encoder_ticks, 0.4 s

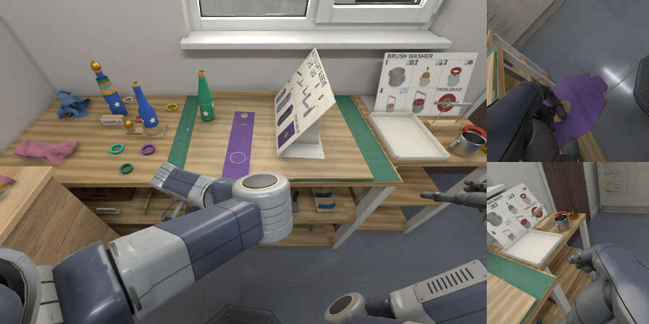R joints 7 19 44 129 13 -89 39, 432 -418 988, 72 26 -64, 35 -94 0, 96, tips 15 -12 123, 21 106 124, 4 106 125, -13 107 122, -28 104 102. L joints -42 75 119 93 -53 -96 -153, 393 128 747, 0 0 -100, 0 100 0, 16, tips 17 -25 107, 17 -67 107, 6 -45 63, -10 -42 56, -22 -42 51. Torso joints 535. Base. Head 7 49. Camera 110 9 1393, 65 8 -76, 13 -99 0
2124,2262,2544,3511,2200,1037,2489,96,15,-12,123,21,106,124,4,106,125,-13,107,122,-28,104,102,1565,2897,3405,3109,1449,961,308,16,17,-25,107,17,-67,107,6,-45,63,-10,-42,56,-22,-42,51,535,0,0,2048,2130,2606

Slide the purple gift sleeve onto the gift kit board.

2124,2261,2545,3510,2201,1039,2489,96,15,-12,123,21,106,124,4,106,125,-13,107,122,-28,104,102,1401,2935,3473,3184,1558,1067,439,1,18,-33,103,19,-57,103,6,-45,63,-11,-43,56,-21,-42,50,536,0,0,2048,2130,2606
